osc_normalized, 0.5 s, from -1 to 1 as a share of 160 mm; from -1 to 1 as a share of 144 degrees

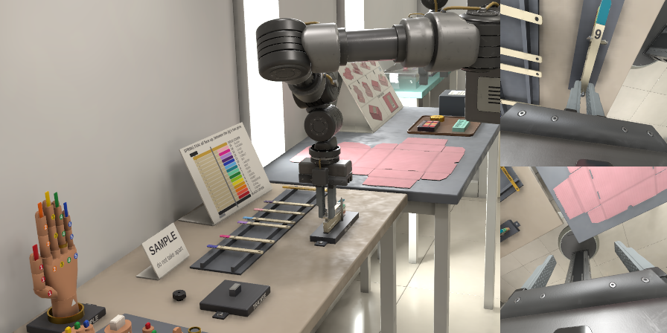R 356 -151 296, 0 0 -100, 0 -100 0, 110. L 395 315 61, 0 0 -100, -97 -24 0, 11. Camera -532 1737 665, 60 -75 -28, -79 -61 -6

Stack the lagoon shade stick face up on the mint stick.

[0.000, 0.000, 0.000, 0.000, 0.000, 0.000, -1.00, -0.001, -0.001, -0.038, 0.000, 0.001, -0.004, 0.61]
